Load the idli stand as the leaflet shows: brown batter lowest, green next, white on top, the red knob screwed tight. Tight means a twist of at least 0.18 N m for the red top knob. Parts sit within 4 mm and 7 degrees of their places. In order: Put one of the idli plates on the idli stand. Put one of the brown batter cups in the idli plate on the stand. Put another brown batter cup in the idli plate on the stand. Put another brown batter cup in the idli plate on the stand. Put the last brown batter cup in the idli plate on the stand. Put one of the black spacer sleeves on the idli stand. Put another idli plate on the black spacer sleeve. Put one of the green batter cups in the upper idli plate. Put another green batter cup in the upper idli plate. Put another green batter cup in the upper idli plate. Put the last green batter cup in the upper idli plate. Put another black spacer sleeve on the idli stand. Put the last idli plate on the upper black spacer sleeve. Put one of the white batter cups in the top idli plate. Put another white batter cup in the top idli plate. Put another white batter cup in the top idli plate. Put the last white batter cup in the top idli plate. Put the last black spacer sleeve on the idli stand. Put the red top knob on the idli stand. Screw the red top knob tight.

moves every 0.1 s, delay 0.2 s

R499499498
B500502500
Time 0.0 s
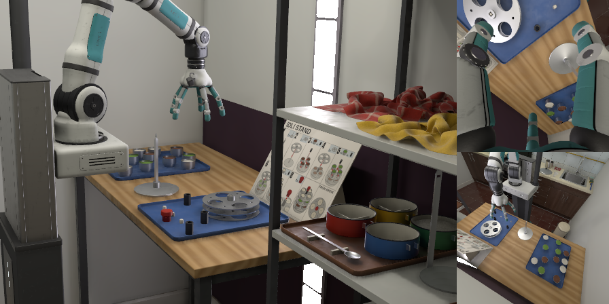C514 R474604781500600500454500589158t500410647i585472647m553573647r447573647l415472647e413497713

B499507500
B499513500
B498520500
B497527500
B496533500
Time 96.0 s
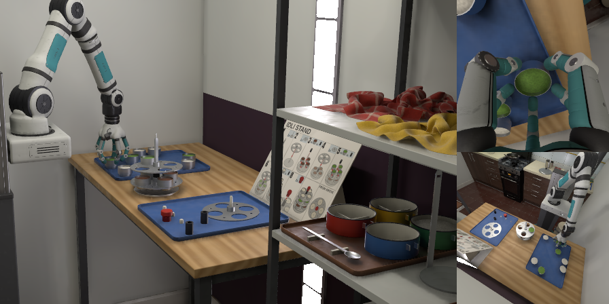C514 R385672881496600505443494582059t500463647i536489647m522530647r477531646l464488647e358523831

Rt500505500i495501500m497496500l505502500
Rt500499500i499500500m499499500r503496500l501500500
Rt500505498i493502497m495494497r504495498l507502497
Rt500510496i487504494m491488494r508489495l514504494
R500497498t500515494i481507492m488484491r511485492l520506491
R500481498l519506492
R500464498i482506493
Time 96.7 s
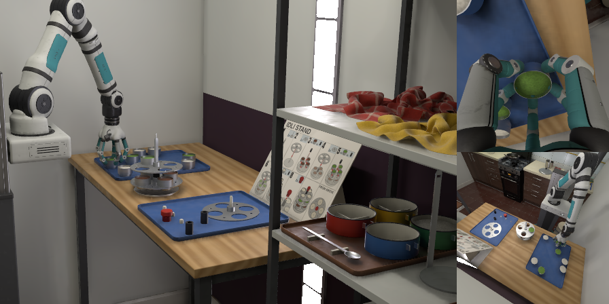C514 R385672881496600505443494582052t500466646i532489646m520527647r480527646l468489647e358523831

R502452495t500513495
R505447490
R511449483
R516454476
R522461468500499500500
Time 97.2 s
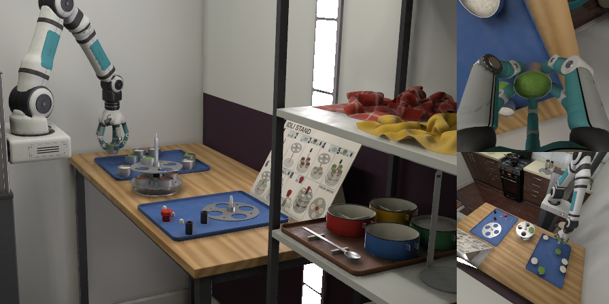C514 R387651879497600505443494582051t500467646i531490646m520527646r480527646l468490646e349514814

R526467463
R529473459
R530478457
R531481456
R531483456
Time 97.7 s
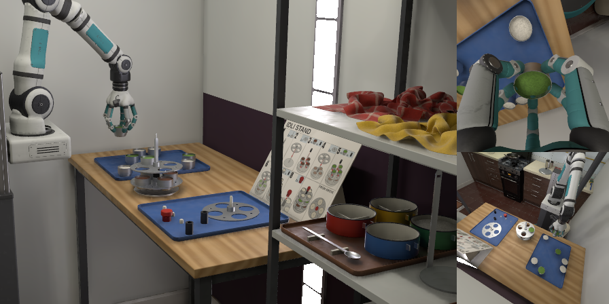C514 R400633861496600506442493581051t500466646i531490646m520527646r480527646l468490646e342511799

R532484455
R532485455
R532486455499499499500
R532487454
R533488454m490485493
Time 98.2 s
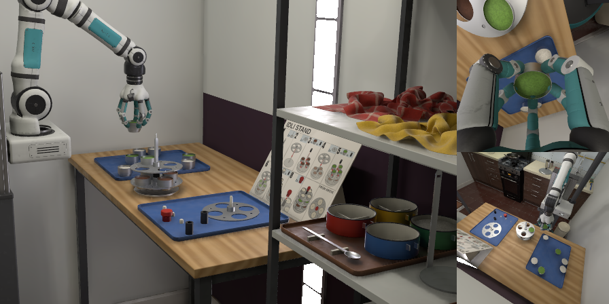C514 R417624838496600506442493581051t500466646i531490646m520527646r480527646l468490646e340511795

R533489454
R533490454
R533492454499499500500
R531500456
R529510459
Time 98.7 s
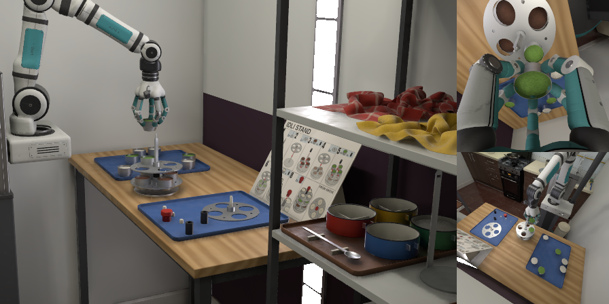C514 R434618814496600506441493581051t500466646i532489646m520527646r480527646l468490646e348511794

R521526470
R513539481
R506542491
R502538496
R499529499
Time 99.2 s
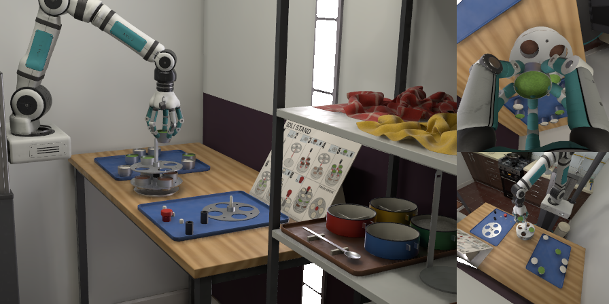C514 R446630798496600505441493580051t500466646i532489646m520527646r480527646l468490646e363515792

R498521500
R499510500
hold
hold
R499499499
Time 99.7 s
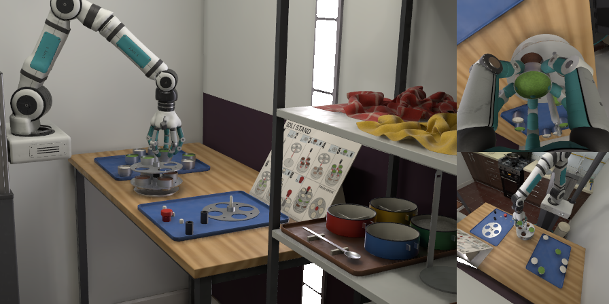C514 R447642798496600505441494580051t500466646i532489646m520527646r480527646l468490646e368517793

R499501499
R499509499
R499518499
R499522499500499500500
R499520499
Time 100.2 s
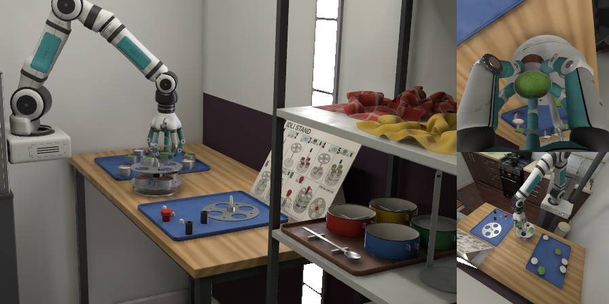C514 R447646798496600505441494580051t500466646i532489646m520527646r480527646l468490646e370518793

R498515499
R498510500t500510496i486504495m492488495r507489495l514504495
R499505500t500503499i495502499m497496499r503496499l505501499
Rt500499500i501500500m500501500r500501500l499500500
hold
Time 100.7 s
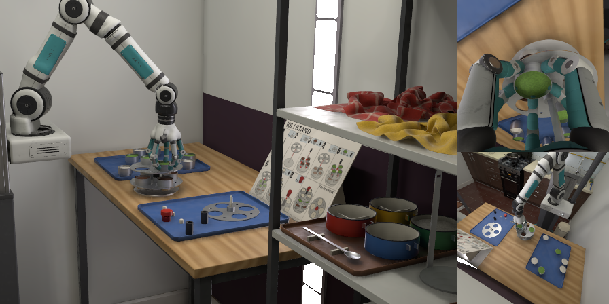C514 R446654798496600505440494580052t500466646i532489647m520527647r480527646l468489647e375521793

R499499499t500499500m500500499r500500499
Ri501500500m500500499r500500499l499500500
Rt500497500i503499500m502502500r498502500l497499500
Rt500497500i504499500m502503500r498503500l497499500
Ri503499500
hold
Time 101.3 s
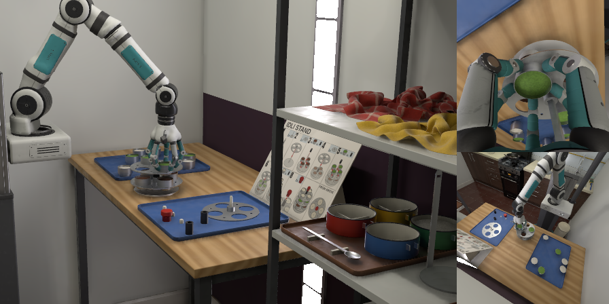C514 R446654798496600505440494580058t500463647i535488647m522529646r478530646l465489647e375521793

Rt500499500
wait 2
R501485499
R504471498
R516465499
R528469503t500498500i502500500m501502500r499501500l498499500
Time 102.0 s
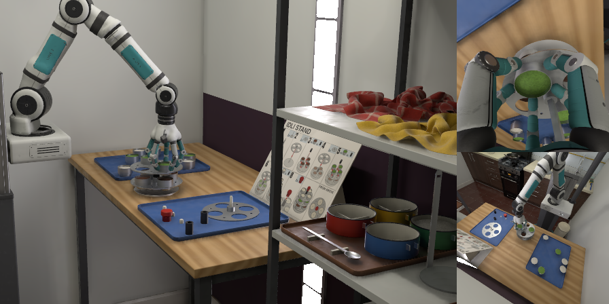C514 R447650798496600505440494580062t500461647i537488647m523531646r477532646l463488647e372519793

R533480517i502499500r498502500
R530490531m501502500l498499500
R522499543499499500500
R513504550
R506508553499500500500
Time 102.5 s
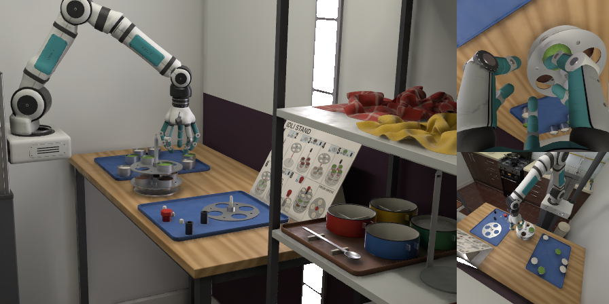C514 R461639807496600504440494580067t500459647i539487647m524533646r476533646l461487647e378523797

R503509552499500500500
R501510552
R500511552500499500500
R499511552500499500500
R499512552500499500500
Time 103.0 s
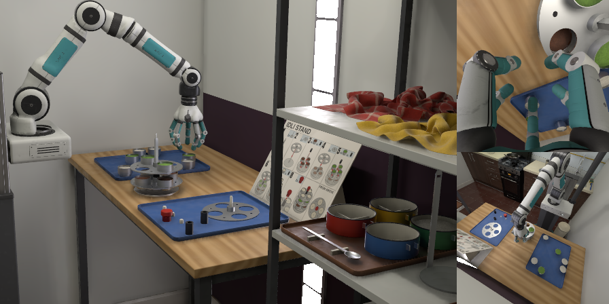C514 R464644835495600502439496579067t500459647i539487647m524534646r475534646l461487647e384528809

R498512552
R498512551500500500500
R498512551499500500500
R498512551499499500500
R497512551
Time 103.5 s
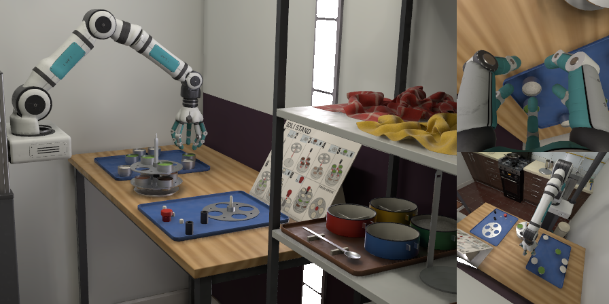C514 R463651864495600500438497579067t500459647i539487647m524534646r475534646l461487647e389537823

R497512551
R498512548500499500500
R499511544
R499509537
R499507529
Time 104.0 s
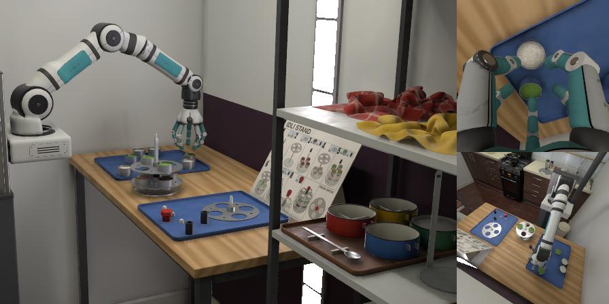C514 R462658891495600498437498578067t500459647i539487647m524534646r475534646l461487647e393551838

R499504520500500500500
R499503513
R500501505
hold
hold
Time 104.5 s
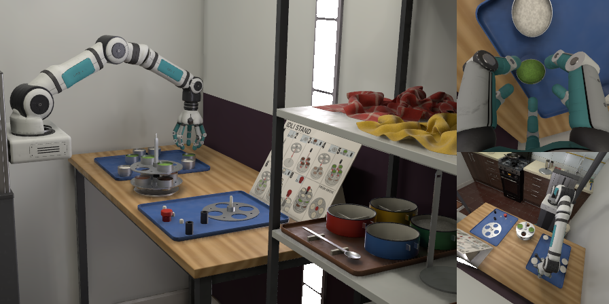C514 R461661904494600497437499577067t500459647i539487647m524534646r475534646l461487647e394559843

hold
R500509499
R500519499
R499522498
R500518498t500502500i498501500m499499500r501499500l502501500
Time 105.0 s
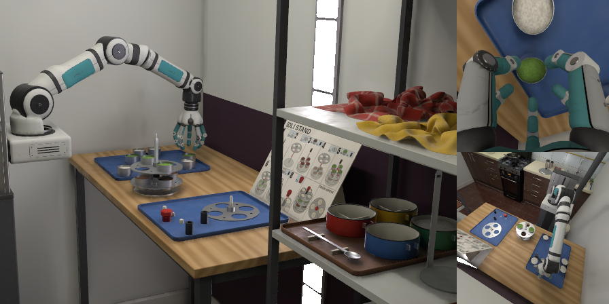C514 R461664904494600498437498578067t500459647i539487647m524534646r475534646l461487647e394561844

R499513498t500505500i495502500m497496500r502497500l505502500
R500509499t500505500l505502500
Rt500505500i495502500m497496500r502497501l505502500
R499501499t500505500i495502500m497496500r502497501l506502500
Rt500505500i495502500m497496500r503496500l506502500
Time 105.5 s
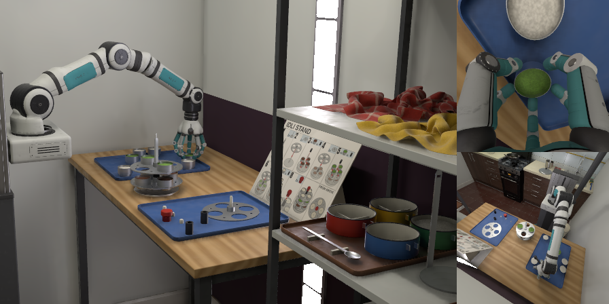C514 R461672904494600498437498578059t500463647i535488647m522530646r477531646l465489647e396564845

Rt500501500i499500500m501500500r504495500l501500500
Rt500499500m501500500r504495500
Rt500506498i492502497m496493498r504494498l509503497
R500497497t500512496i484505494m491487495r507490495l516505494
R499487493t500516494i479507491m488483492r511485492l521507491
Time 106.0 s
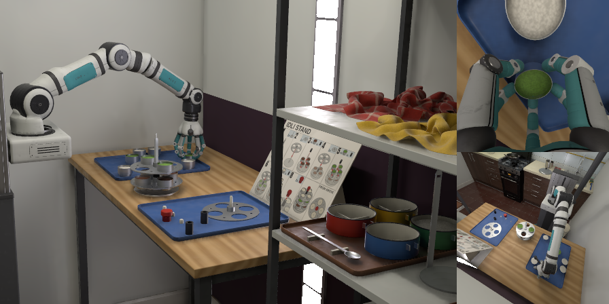C514 R461672904494600498437498578054t500466647i533489647m521529647r480528648l467490647e396564845

R497474486501499500500r511485492
R494468473501497500500l520506491
R491468460500496500500r510485492l520505491
R489471454499496500500
R490474452500495500500
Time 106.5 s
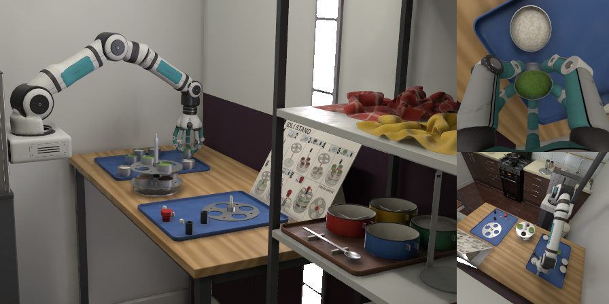C514 R459661893495600498434498575051t500467647i532490647m520528647r480528647l469490647e392550838

R490477451500495501500
R490478450499495501500
R490480450499495500500
R491482449499494500500
R492485447499494500500
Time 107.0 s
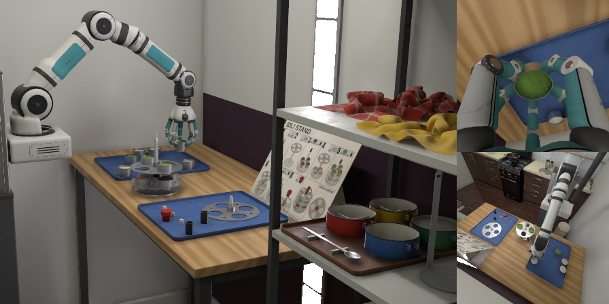C514 R455649868495600498428498569051t500467647i532490647m520528647r480527647l469490647e384533823

R493488446500495501500
R494491446500495501500
R494494447499495500500
R494496449499496500500
R494496453500496500500
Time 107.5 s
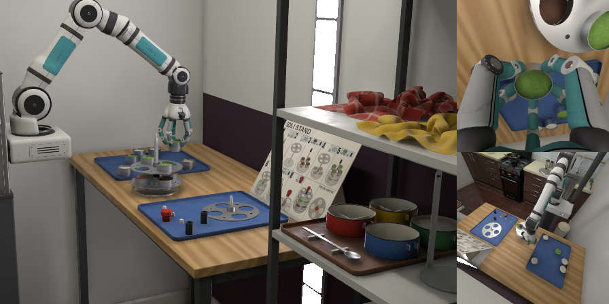C514 R451644840495600497421498561051t500467647i532490647m520528647r480527646l469490647e376523809

R495496460500497500500
R496496468499498500500
R497497477
R497498485
R498499493
